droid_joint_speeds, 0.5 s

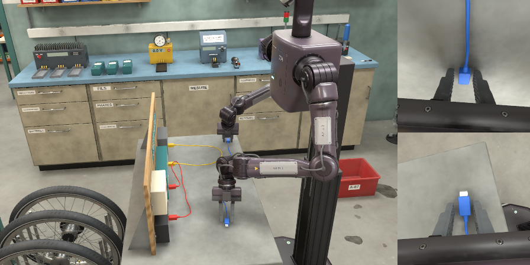R joints -33 29 -3 114 -20 -89 140, 251 -359 17, -10 -42 -90, -97 23 0, 29. L joints -1 28 -28 98 -24 -91 131, 400 258 17, 10 41 -91, -97 24 0, 29. Torso joints 925. Base. Camera 654 1340 974, -13 -88 -46, -99 16 -3

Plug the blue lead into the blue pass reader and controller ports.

[-0.01, -0.02, 0.02, 0.00, -0.01, 0.00, -0.02, 1.00, -0.01, -0.01, 0.02, 0.00, 0.00, 0.00, -0.01, 1.00, 0.000, 0.000, 0.000, 0.000]
